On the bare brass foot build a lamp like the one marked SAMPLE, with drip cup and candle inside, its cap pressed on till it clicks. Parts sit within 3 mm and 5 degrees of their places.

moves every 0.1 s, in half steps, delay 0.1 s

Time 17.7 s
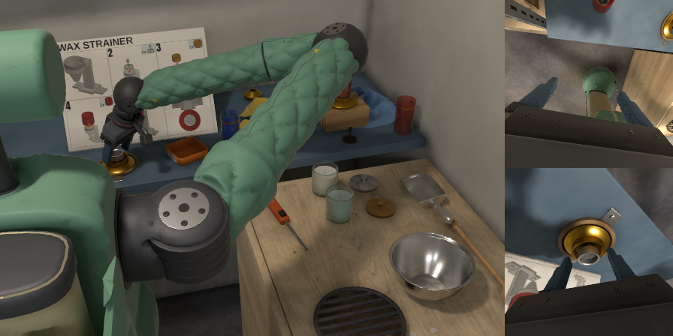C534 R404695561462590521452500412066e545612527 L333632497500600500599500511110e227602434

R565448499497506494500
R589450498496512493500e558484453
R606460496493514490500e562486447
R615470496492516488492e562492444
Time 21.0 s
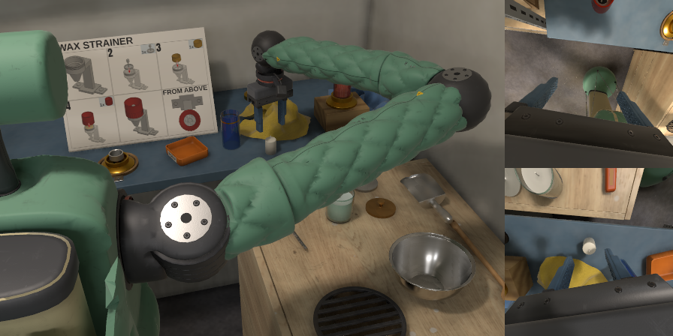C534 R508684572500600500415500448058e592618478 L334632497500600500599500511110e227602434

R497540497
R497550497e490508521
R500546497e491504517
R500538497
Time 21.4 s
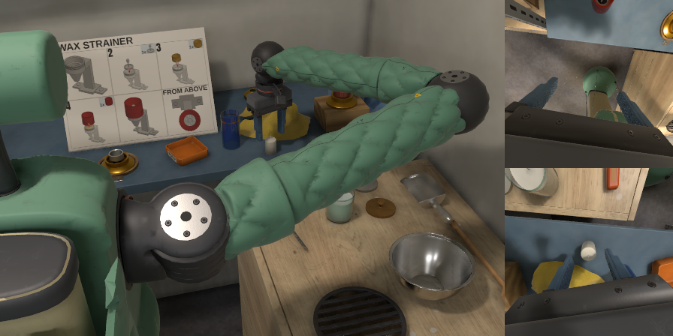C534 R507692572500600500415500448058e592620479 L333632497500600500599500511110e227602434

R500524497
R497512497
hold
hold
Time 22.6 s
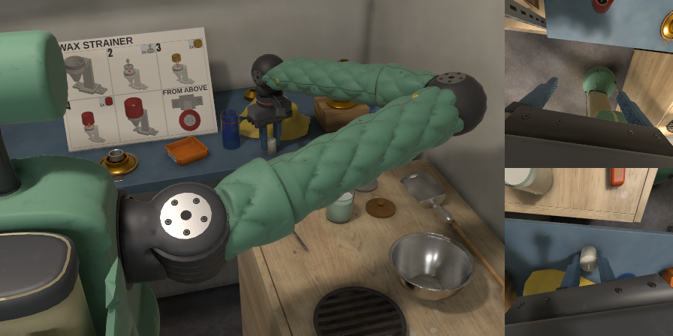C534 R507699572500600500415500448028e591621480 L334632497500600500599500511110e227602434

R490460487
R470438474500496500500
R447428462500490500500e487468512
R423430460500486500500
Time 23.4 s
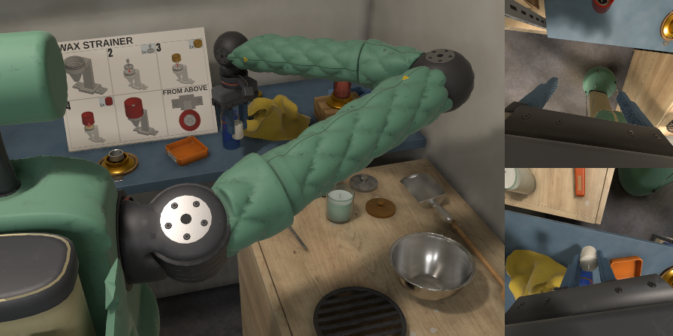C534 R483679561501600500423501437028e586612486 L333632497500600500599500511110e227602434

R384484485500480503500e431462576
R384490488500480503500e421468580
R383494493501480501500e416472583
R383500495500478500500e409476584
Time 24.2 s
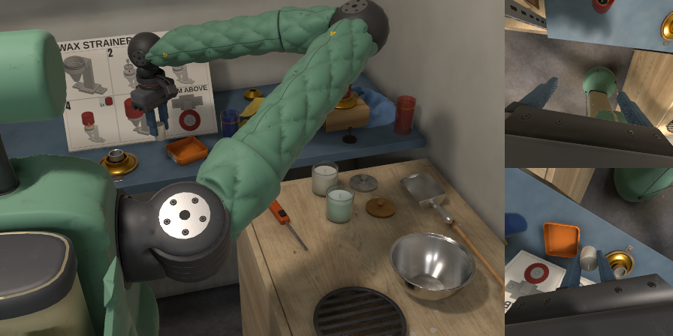C534 R433678559501600500444501417028e553598517 L333632497500600500599500511110e227602434

R391516501500486503500e398502564
R404516500500490500500
R418516501
R445514500501498501500
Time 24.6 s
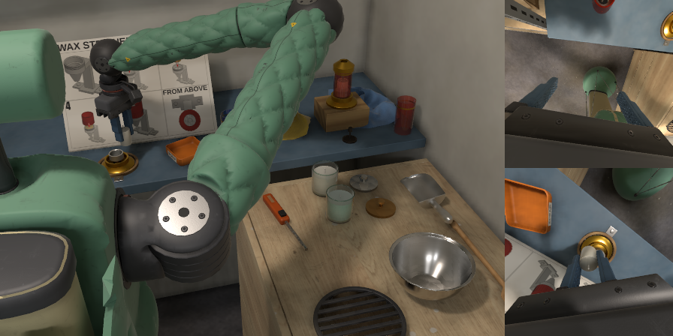C534 R411682560501600500452500412028e532597529 L333632497500600500599500511110e227601434

R470508498
R489502497
hold
hold
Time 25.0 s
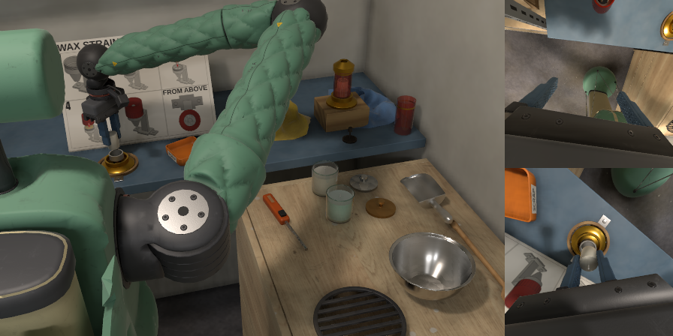C534 R405684560500600500452500412028e525598533 L333632497500600500599500511110e228601434

hold
hold
hold
R504496499
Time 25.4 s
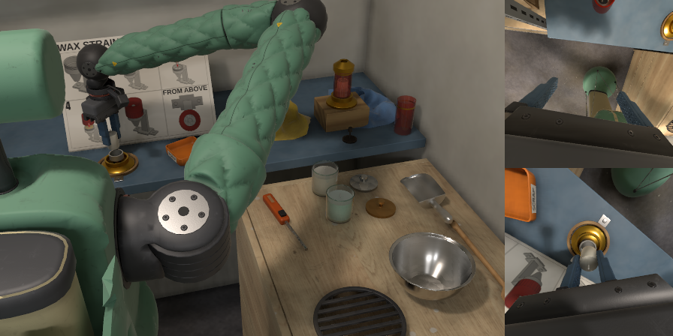C534 R404684560500600500452500412028e524598534 L333632497500600500599500511110e227601434

R507496499
hold
hold
hold
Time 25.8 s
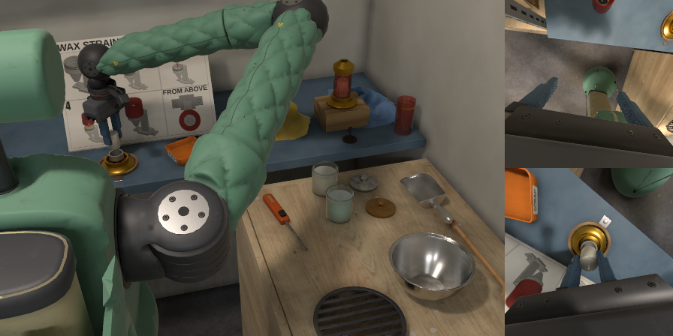C534 R405684560500600500452500412028e525598533 L333632497500600500599500511110e227601434

R500508497
R500518497
R501522499
R501518499e488512508
R501516499e490510507
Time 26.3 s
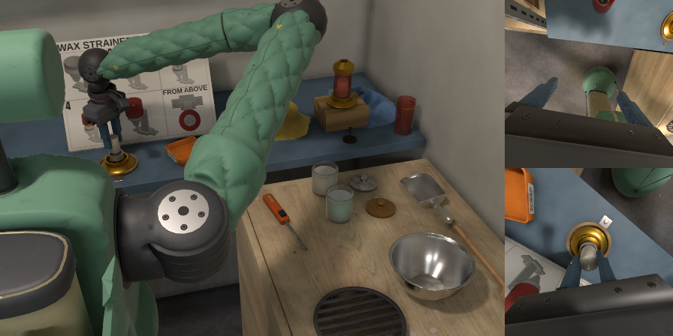C534 R405687560500600500452500412028e524600534 L333632497500600500599500511110e227601434

R503512497
R503512497
R503510497
R501506499
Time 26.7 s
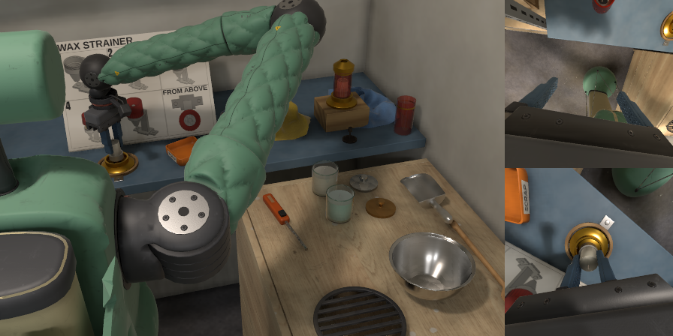C534 R405691560500600500452500412028e524601535 L333632497500600500599500511110e228602434

hold
hold
R501500499500500500529
hold
hold
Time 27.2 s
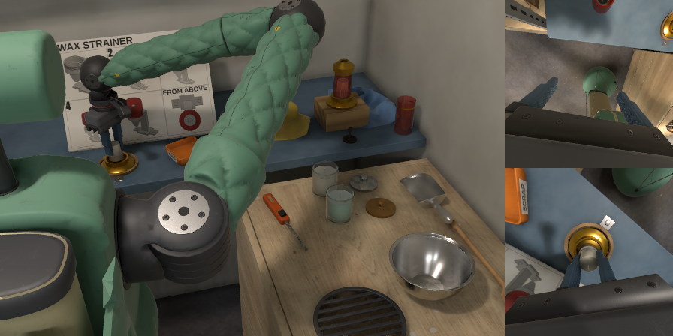C534 R405692560501600500452500412028e523601535 L333632497500600500599500511110e228602434

hold
R503492497
R503476497
R507460496
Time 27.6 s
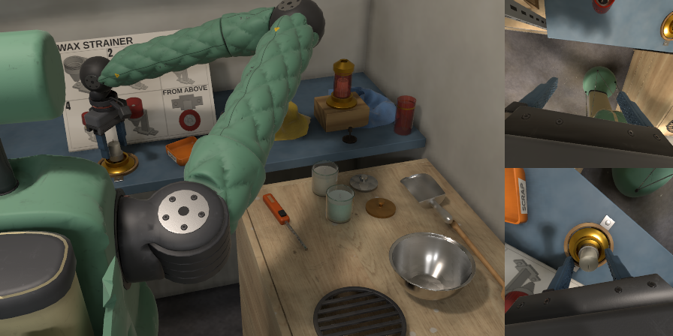C534 R405692560501600500452500412057e524601535 L333632497500600500599500511110e228602434

R531448490
R561444480500498500500e553482469
R590448481499494499500e573486458
R607458485497492497500e582496453
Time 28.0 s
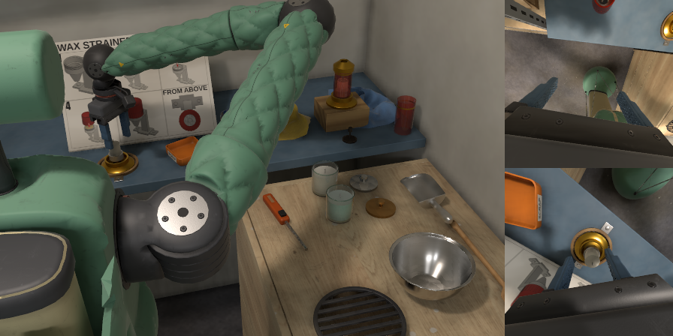C534 R411683558501600500453501412057e531597530 L333632497500600500599500511110e228601434

R611472492496490496500e580508454
R613476497496488493522e579512453
R615480502496488493500e576514450
R613482503497488494500e572516448
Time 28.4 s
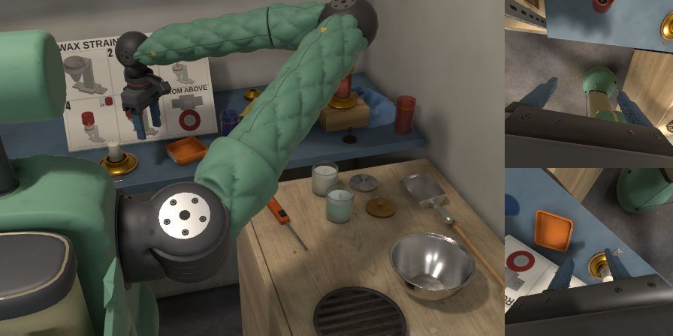C534 R434676557503600498459500409058e550597518 L333632497500600500599500511110e227602434

R613484506499488493500e569520448
R616484506497486491500e564520448
R616488509497486491500e559522449
R614490510497486491500e555522451
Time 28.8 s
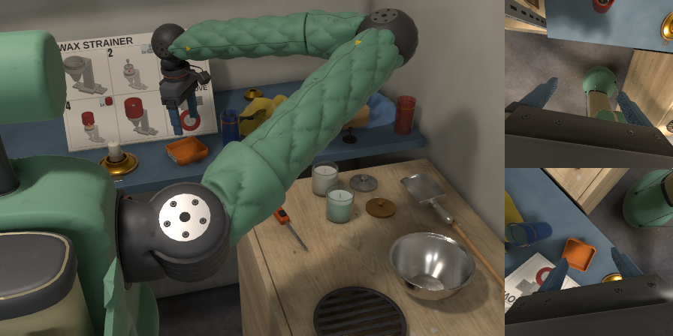C534 R458673558508600497468500405079e566600505 L333632497500600500599500511110e227602434

R614490513497484491500e552526451
R616490515497484491500e548524449
R613492514497484491500e541522453
R614490516499484490500e541524453
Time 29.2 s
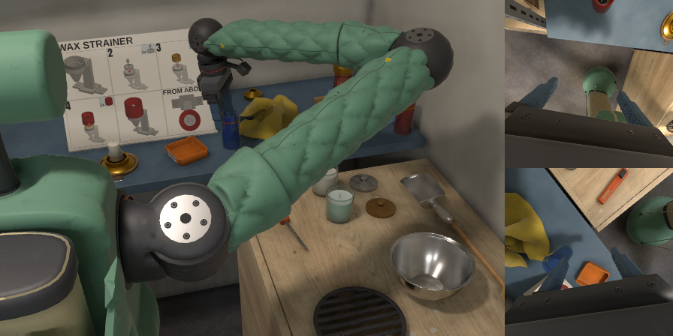C534 R482671561514599497479500402079e579605493 L333632497500600500599500511110e227602434

R614492516499484490500e537524454
R613494517499484490500e534526457
R613494520500484492500e531524457
R611492521502484490500
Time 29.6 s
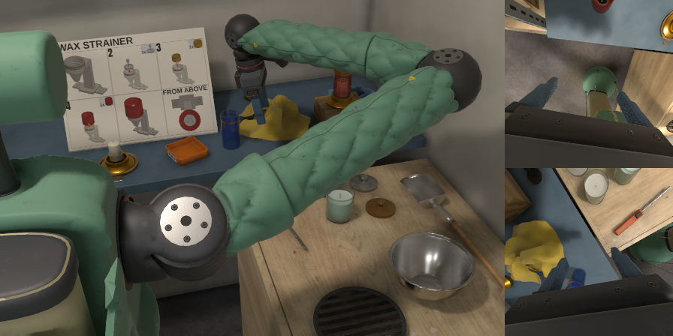C534 R506670564520598497491499400079e589611480 L333632497500600500599500511110e227602434

R611494521502484490500
R611496521499484490500
R613496523500486492500e518520469
R611496524502486490500e515516472
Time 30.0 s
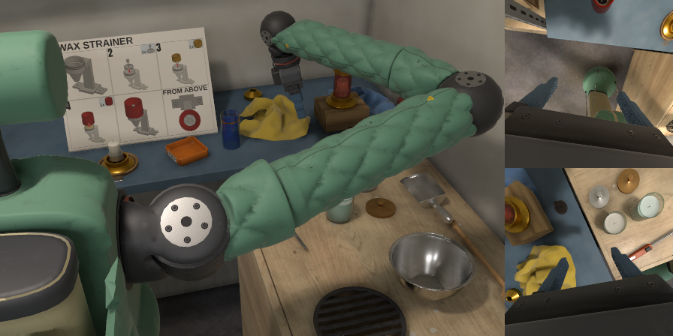C534 R530669569526597500503499400079e595617470 L334632497500600500599500511110e227602434

R610496526502486490500e512516478
R608496527503486492500e509518483
R608496530502486493500e509514483
R608498533502488493500e506510489
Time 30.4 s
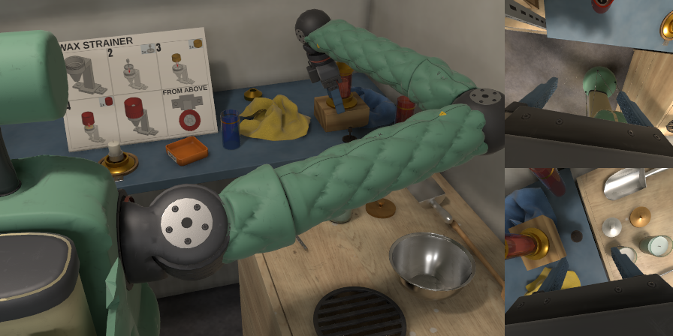C534 R554669575531595504513500401079e599622463 L334631497500600500599500511110e227602434

R607498534503488492500e503508494
R607500537503490492500e500502500
R601500540503492494500
R598498542502492496500
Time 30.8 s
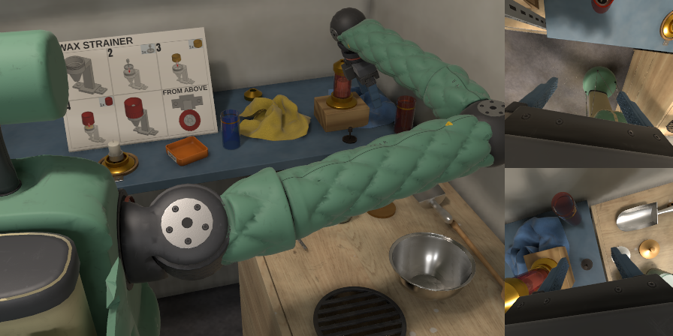C534 R577670582535594507521500402079e601625459 L334632497500600500599500511110e227602434

R582500543
R562500543
R540500536
R519500526
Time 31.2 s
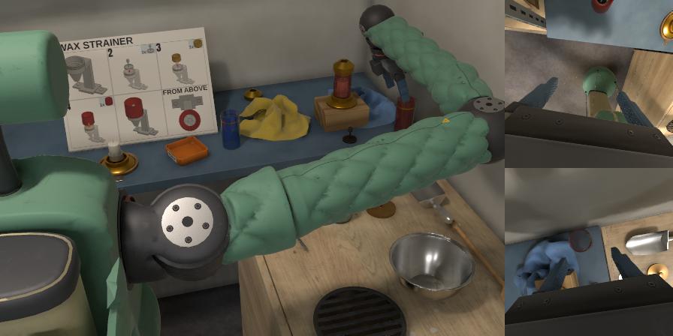C534 R596671591535593508525499403079e600624462 L334631497500600500599500511110e227602434

R504496513
hold
hold
hold
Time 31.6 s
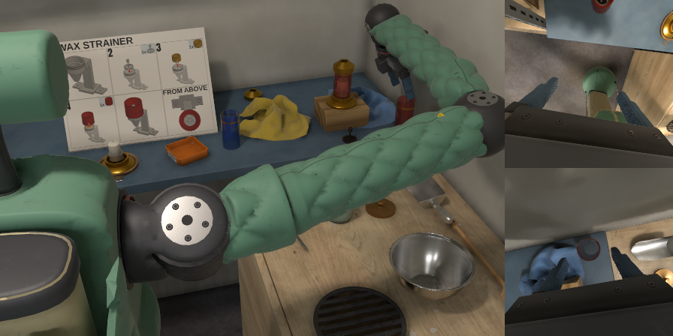C534 R599672595536593509525499403079e599623464 L334632497500600500599500511110e227602434

hold
R496496498
R493494498
hold
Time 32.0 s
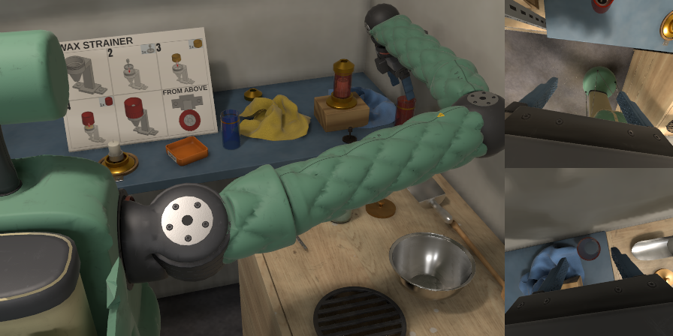C534 R598672595536593509525500403079e599623465 L334632497500600500599500511110e227602434

hold
hold
R500508497501500499500
R503522497
R511536500e495500510
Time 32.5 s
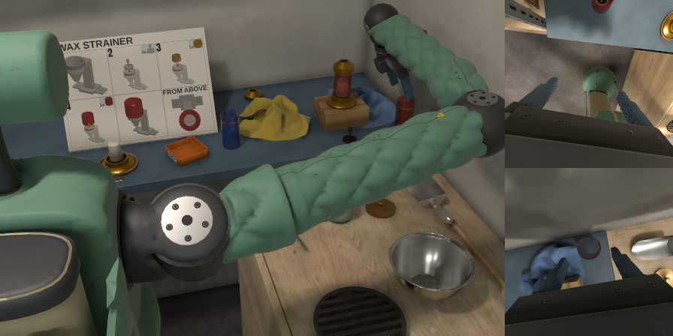C534 R598672595536593509525500403079e599623465 L334631497500600500599500511110e227602434

R516544502e494498514
R514538503
R511532500
R508520500
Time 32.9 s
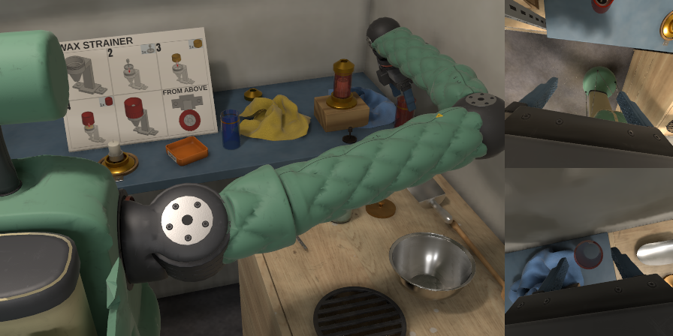C534 R601682596536593509525500403079e599624465 L334632497500600500599500511110e227602434

R504510499
R500502497
hold
R499496499500500500460
